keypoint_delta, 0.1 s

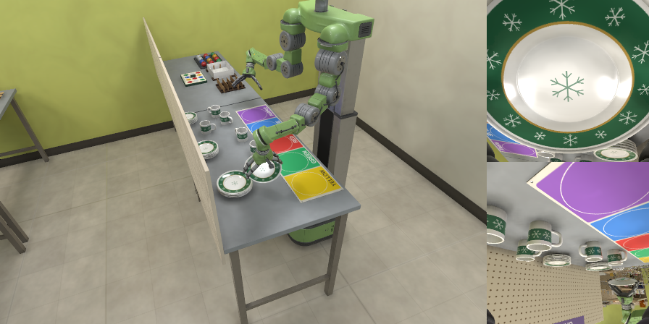R -45 945 2072, -21 74 -63, 95 0 -32, 126, tips 18 -101 127, 18 102 128, -18 102 128, -18 -102 129. L 26 969 1198, -2 95 32, -91 12 -39, 126, tips 18 92 134, 18 -92 135, -18 -92 135, -18 91 135. Base. Camera 1919, -4 61 79, 100 7 0

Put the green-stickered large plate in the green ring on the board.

R500500500t500500500i500500500m500500500r500500500 L482508555500501491501506489t499491505i500514508m500511506r501487507 B500500500
